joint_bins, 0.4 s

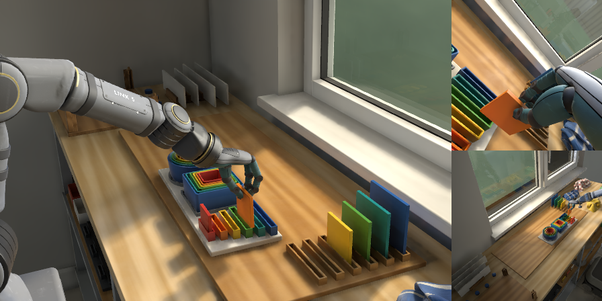R joints 13 7 29 116 -56 18 64, 531 98 128, 19 0 -98, 98 -2 19, 2, tips 13 31 104, 18 46 105, 3 47 105. Torso joints 451. Base. Camera 138 -840 651, 33 86 -39, 93 -37 -4

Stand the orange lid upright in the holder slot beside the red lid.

111 118 136 141 118 142 160 0 128 128 128 128 128 128 128 128 128 128 128 128 128
